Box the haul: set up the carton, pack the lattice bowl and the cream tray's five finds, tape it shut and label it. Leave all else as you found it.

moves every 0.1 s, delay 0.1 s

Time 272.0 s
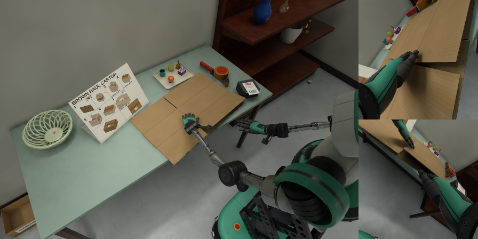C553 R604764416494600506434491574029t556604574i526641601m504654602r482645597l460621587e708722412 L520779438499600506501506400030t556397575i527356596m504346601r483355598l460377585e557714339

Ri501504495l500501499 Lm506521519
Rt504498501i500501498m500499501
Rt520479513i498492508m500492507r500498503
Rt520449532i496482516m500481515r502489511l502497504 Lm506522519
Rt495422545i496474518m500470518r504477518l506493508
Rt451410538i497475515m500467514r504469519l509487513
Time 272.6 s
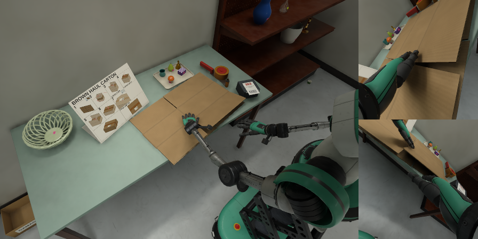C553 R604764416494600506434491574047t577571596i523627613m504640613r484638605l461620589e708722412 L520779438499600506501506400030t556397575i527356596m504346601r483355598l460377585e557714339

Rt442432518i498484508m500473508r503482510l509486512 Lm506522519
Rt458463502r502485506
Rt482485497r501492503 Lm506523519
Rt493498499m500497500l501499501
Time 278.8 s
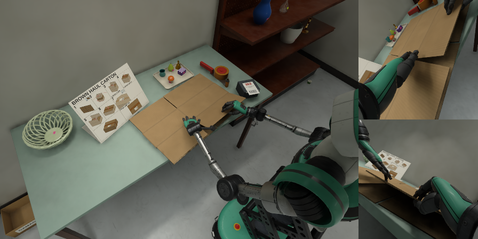C553 R572765463424563516446425537001t516538622i522553626m504554625r488553621l472550609e685736397 L522769425499600502506502400019t556397575i527356596m509368620r483355598l460377585e555723324

R499502500498500498500 L531482454498489499500m496484487
R499501500 L533483453498488499500m498490491e517517455
R499501500 L535485457499488499500m499492492e521515460
R499500501498500499500 L537490463499488500500
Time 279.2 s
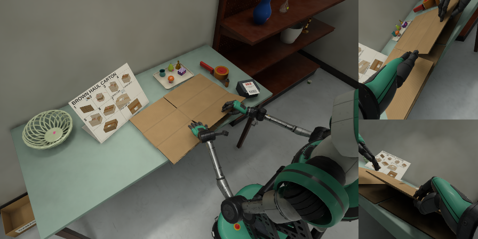C553 R572764463424563516446425538000t516538622i522552626m503554625r488552621l472550609e686736397 L534761408499600501521501402027t556397574i527356596m505352607r483355598l460377585e560730305

R499498502t503529486i497477488r501494497 L541498474500487500500
R498496503497501499500 L545507486501486500500
R497493503497502500500 L549515498502486501500
R497492504496502501500 L552521507502486501500
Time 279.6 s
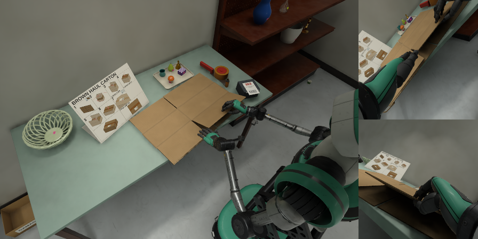C553 R571763463424563515446425539000t516537623i521551626m503553625r488552621l472550609e686736398 L550760397499600502538503407030t556396574i527356596m504347602r482355598l460377585e571736293

R496491504 L551523512503486502500
R496490504497501501500 L546523515503487502500e526505508
R496490504497501500500 L536525523503490501500e505501517
R496490504496501499500 L523528535502494501500e487498531
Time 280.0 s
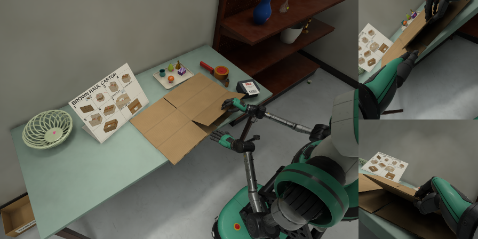C553 R570759464423562514449426543000t515537623i521550625m503552624r488552621l472550609e687734402 L571769402495600506556508418030t556397574i527356596m504347602r482355598l460377585e585739296

R496492504496501499500i498480489m501493496l501498499 L505526543501497500500e474494541
R498495503497501499500 L484518546e471489544
R499498501 L468510546e477487543
L462505545e485486542
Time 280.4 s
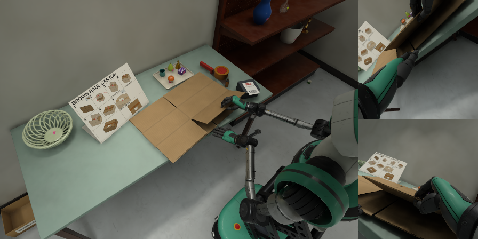C553 R569757465424563512448429547000t515537623i521550625m504552624r488552621l472550609e689731407 L573778416494600507560509420030t556397574i527356596m504347602r483355598l460377585e578737309

L465505539
L471507532
L483513519
L495517505
